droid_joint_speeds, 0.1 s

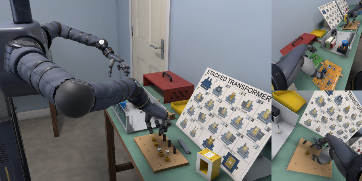R joints 75 64 -96 117 39 -61 73, 521 -271 889, -1 0 -100, 100 -8 -1, 24, tips 15 27 125, 24 66 126, 6 66 125, -10 40 66, -21 39 60. L joints 95 83 -113 109 124 -33 -23, 468 298 952, -8 -39 -92, -86 49 -14, 91, tips 15 6 124, 24 -100 125, 6 -100 125, -10 -40 66, -22 -39 59. Torso joints 707. Base. Camera 244 -1076 1397, 22 90 -37, 97 -24 -2

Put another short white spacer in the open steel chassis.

[0.02, 0.48, -0.10, -0.30, 0.70, 0.92, -1.50, 0.75, 0.000, 0.000, 0.000, 0.000, 0.000, 0.000, 0.000, 0.000, 0.000, 0.000, 0.000, 0.000, 0.000, 0.000, 0.000, -0.01, -0.01, 0.00, -0.02, 0.02, 0.00, -0.02, 0.05, 0.000, 0.000, 0.000, 0.000, 0.000, 0.000, 0.000, 0.000, 0.000, 0.000, 0.000, 0.000, 0.000, 0.000, 0.000, 0.000, 0.000, 0.000, 0.00]
